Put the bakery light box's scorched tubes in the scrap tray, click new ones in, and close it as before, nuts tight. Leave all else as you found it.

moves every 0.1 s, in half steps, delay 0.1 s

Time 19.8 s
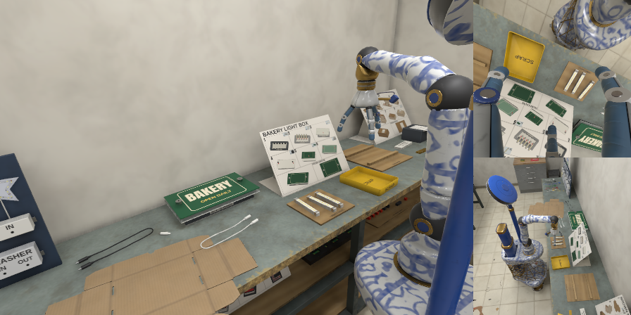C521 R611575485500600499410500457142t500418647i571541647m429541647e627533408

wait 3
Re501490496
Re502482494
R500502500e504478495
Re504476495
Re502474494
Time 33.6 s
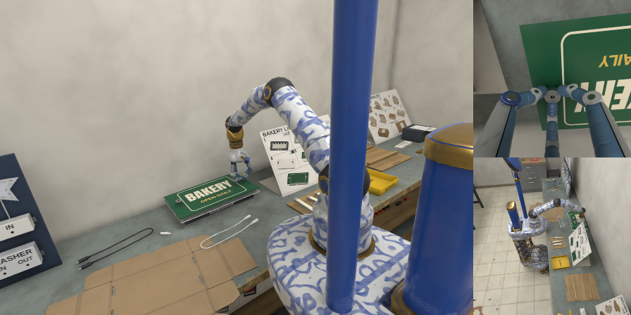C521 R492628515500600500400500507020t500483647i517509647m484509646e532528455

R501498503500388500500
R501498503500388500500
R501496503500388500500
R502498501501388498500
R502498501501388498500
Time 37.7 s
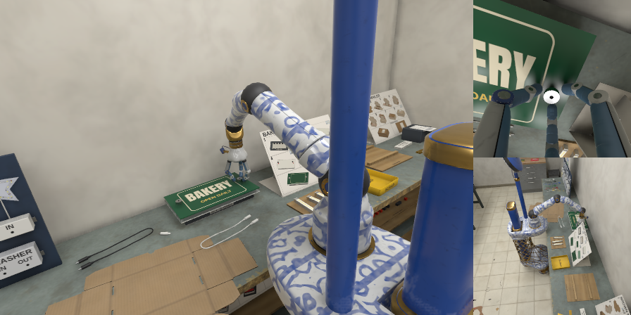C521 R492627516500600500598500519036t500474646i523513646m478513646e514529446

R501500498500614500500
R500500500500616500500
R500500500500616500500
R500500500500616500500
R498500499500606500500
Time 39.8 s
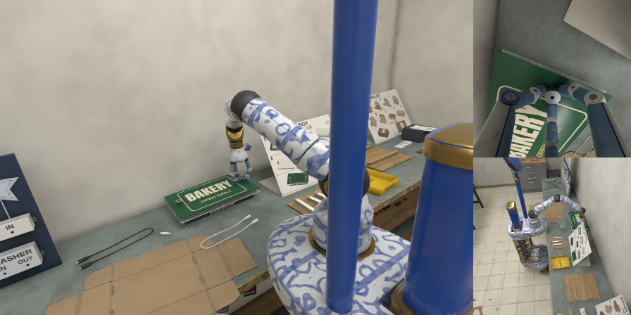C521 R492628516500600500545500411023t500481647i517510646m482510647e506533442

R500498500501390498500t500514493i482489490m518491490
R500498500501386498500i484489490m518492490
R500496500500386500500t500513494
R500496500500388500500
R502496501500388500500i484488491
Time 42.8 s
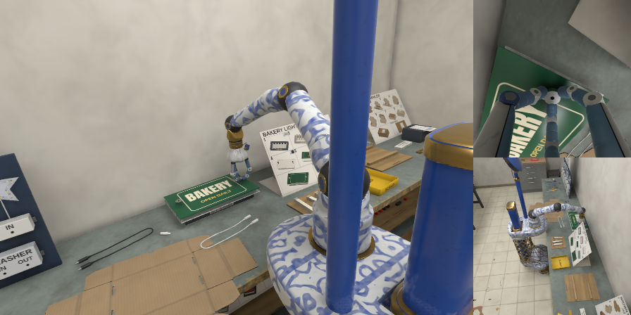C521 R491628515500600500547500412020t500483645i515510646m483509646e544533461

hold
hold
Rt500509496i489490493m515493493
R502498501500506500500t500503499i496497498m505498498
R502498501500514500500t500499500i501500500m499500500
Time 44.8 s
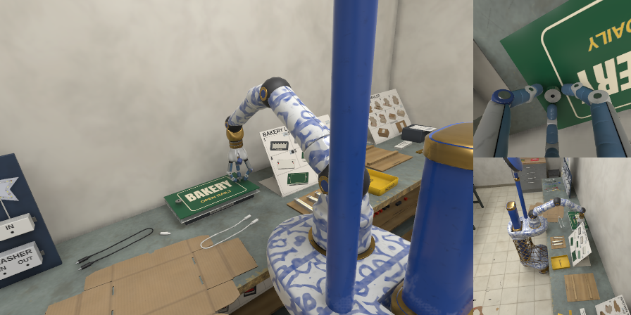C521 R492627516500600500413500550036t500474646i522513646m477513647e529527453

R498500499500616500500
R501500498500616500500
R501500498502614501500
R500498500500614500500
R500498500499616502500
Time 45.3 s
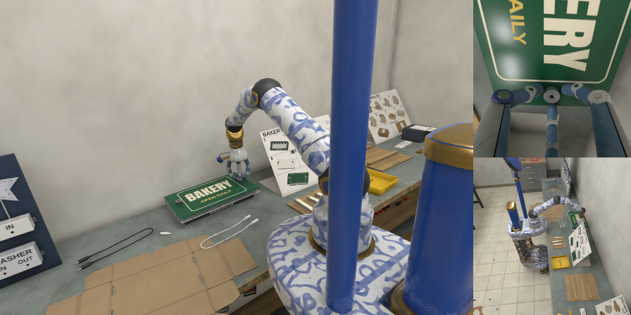C521 R492627516500600500505500600036t500474646i522513646m477513647e522527449

R500500500499616502500
R501500498500616500500
R500500500500614500500
R500502500500614500500
R500500500500614500500t500500501
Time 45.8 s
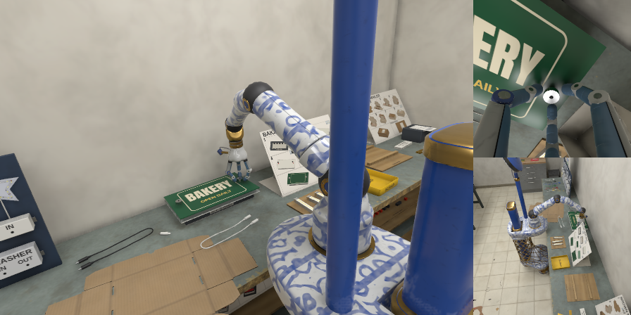C521 R492627516500600500592500540036t500474646i522513646m477513647e515529446

R501500498500616500500
R499500497500616500500
R500500500500614500500
R500500500500614500500
R500500500500616500500
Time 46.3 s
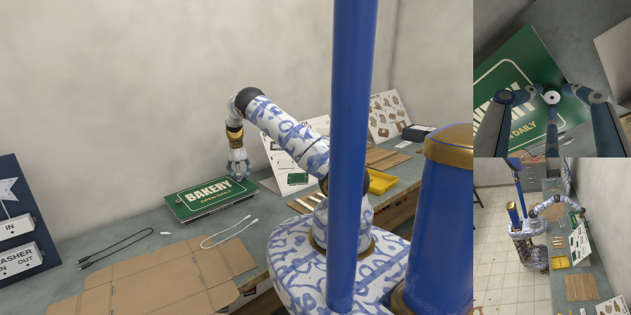C521 R492627516500600500584500445036t500474647i522513646m477513647e509531443

R500500500500608500500
R500500500500566500500
hold
hold
hold
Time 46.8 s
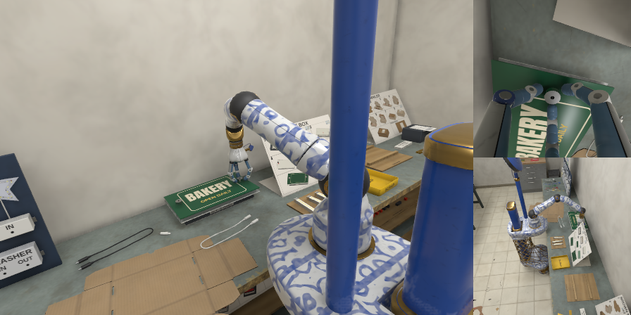C521 R492627516500600500525500403036t500474647i522513646m477513647e505534441

Rt500506500i497498501m505497500
hold
Rt500506500i496497500m505497500
R500498500500498500500t500506500i495497500m505497500
R500498500500494500500t500506500i495497500m505497500
R501500498500490500500t500501499i497498499m501499499
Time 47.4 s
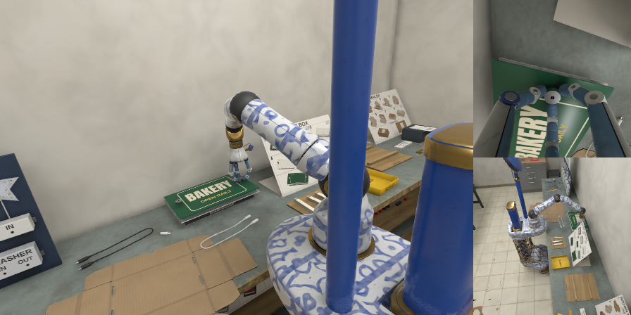C521 R492627516500600500526500403025t500481647i519511647m482511647e505534441

R501500498500476500500t500507496i492495495m509495495
R500500500500456500500t500513493i486491492m516491491
R500500500500426500500t500518491i482489489m521489488
R500498500500400500500
R500498500500390500500t500516492
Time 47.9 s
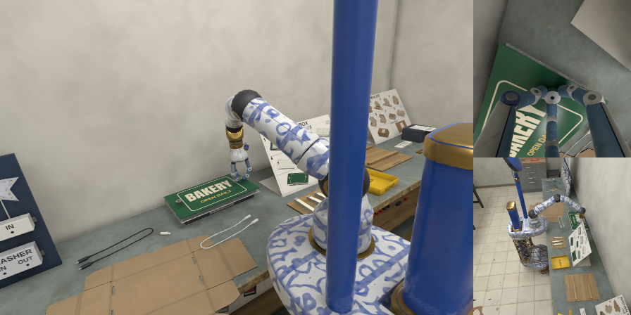C521 R492628516500600500559500419021t500483647i516510646m484509646e507533442

R502498501500388500500
R502498501502386501500
R502496501502386501500
R502496501501386498500
R502498501501388498500
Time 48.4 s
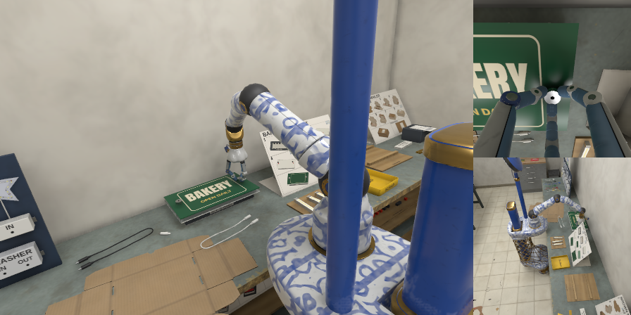C521 R491628515500600500599500513020t500483646i516510646m484509646e513529445

R502496501500388500500
R503496504500386500500
R503498504500386500500
R501496503500388500500
R501496503500388500500
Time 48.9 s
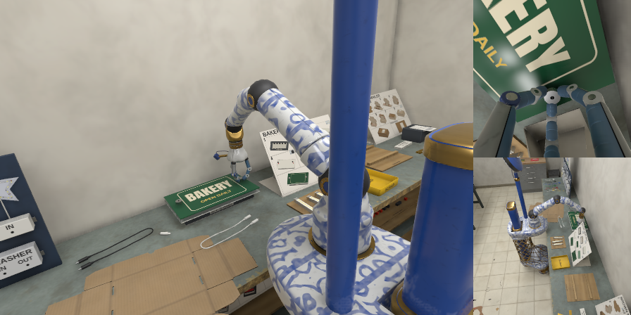C521 R492628515500600500535500594020t500482647i516509646m484509646e519527448

R501496503500386500500
R503496504501386498500
R501496503503388499500
R501496503500388500500
R501496503500386500500
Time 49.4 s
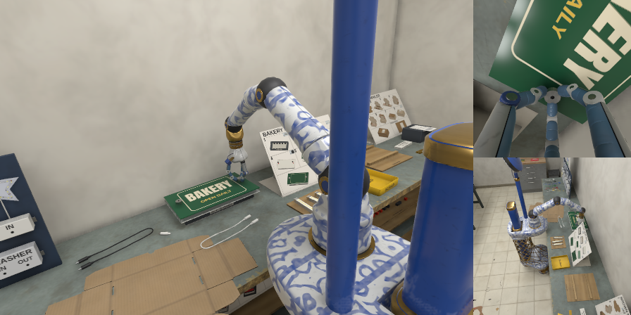C521 R492627515500600500434500575020t500482647i517509646m484509646e526527451

R501496503500386500500
R501496503500386500500m518489489
R501496503501388498500
R501496503501388498500
R501496503500388500500
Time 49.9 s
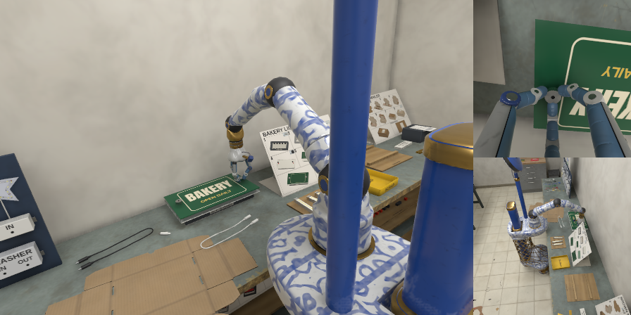C521 R492627515500600500401500488020t500483646i517509646m485510646e533528455

R501496503500388500500
R502496501501386498500
R502496501501386498500
R502496501500388500500
R502496501500386500500
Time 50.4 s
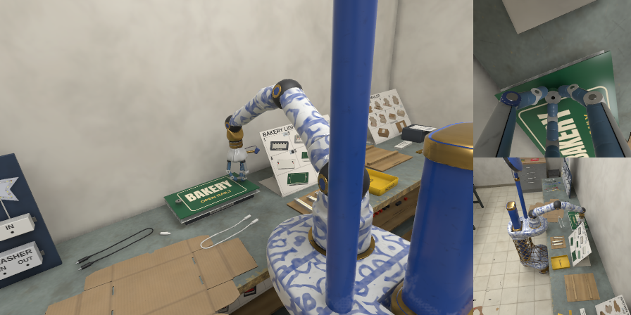C521 R491627516500600500474500403020t500483646i517510646m484510646e539530458

R502496501501386498500
R502498501501396498500
R504496502500436500500
R504496502500478500500
hold
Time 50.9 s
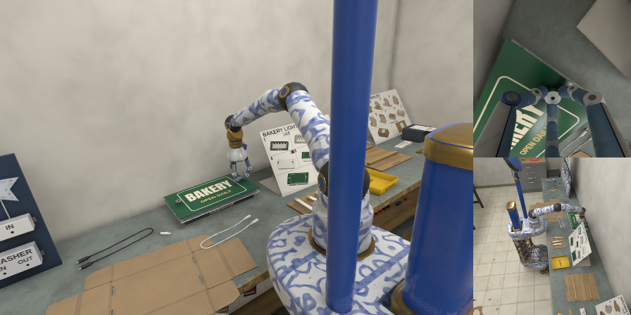C521 R491627516500600500562500421020t500483646i515510646m483509647e544533461

Rt500515493i484487490
Rt500511495i488490493m516491492
Rt500504499i496497498m506497498
R502498501500504500500t500499500i500501500m499500500
R502498501500512500500i501501500m499500500
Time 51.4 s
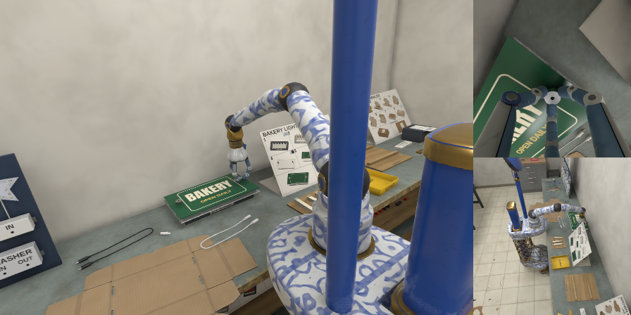C521 R491627516500600500563500422021t500483647i515510646m482510647e544533461

R503498499500528500500t500498499i502501500m499500499
R501500498500564500500t500498500i503501500m500500499
R500500500500598500500t500493500i505502500m497502499
R500500500499612502500m496503499
R500500500499614502500i504501500
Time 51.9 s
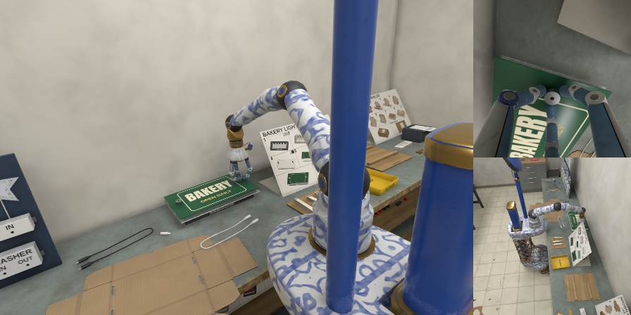C521 R492627516500600500522500402029t500479647i519512646m479512647e542532460

R501498498500614500500m500501500
R498498499500616500500
R498500499499616502500
R500500500499616502500
R500498500500614500500
